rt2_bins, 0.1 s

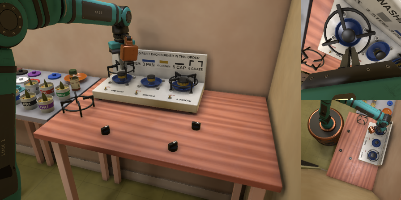R 763 191 136, 0 0 -100, 91 -41 0, 6. Camera 45 -569 522, 67 56 -48, 63 -77 -2

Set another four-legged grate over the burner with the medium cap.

0 128 128 128 128 128 128 254
